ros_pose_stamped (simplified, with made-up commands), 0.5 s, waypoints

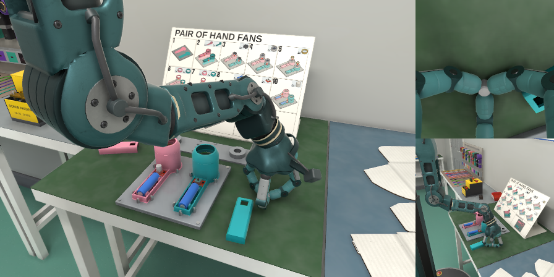R 378 -23 1, 0 0 -100, -80 60 0, 9, tips 0 -13 136, 10 6 136, -11 6 135. Base. Camera -22 -266 422, 59 62 -51, 72 -69 0
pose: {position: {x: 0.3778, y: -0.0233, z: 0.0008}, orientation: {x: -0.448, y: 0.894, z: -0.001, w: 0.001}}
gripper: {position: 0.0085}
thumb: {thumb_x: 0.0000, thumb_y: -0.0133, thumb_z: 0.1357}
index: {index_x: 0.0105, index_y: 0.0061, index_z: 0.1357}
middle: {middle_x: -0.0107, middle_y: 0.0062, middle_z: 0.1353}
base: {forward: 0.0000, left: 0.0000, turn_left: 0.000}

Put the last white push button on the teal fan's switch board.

pose: {position: {x: 0.3475, y: -0.0011, z: 0.0442}, orientation: {x: -0.460, y: 0.888, z: 0.003, w: -0.013}}
gripper: {position: 0.0000}
thumb: {thumb_x: 0.0000, thumb_y: -0.0077, thumb_z: 0.1322}
index: {index_x: 0.0015, index_y: 0.0011, index_z: 0.1287}
middle: {middle_x: -0.0017, middle_y: 0.0012, middle_z: 0.1293}
base: {forward: 0.0001, left: 0.0000, turn_left: 0.000}
